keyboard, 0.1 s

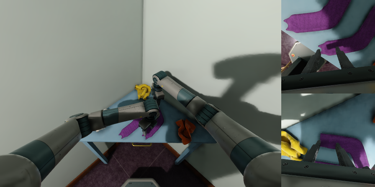R 115 742 547, 0 100 0, 23 0 -97, 55. L 48 748 334, -1 100 0, 71 1 70, 55. Base. Head 0 49. Camera 1597, 0 75 66, 100 0 0

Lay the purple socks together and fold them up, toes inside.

R> d1 f6 s1 L> d1 f5 w1
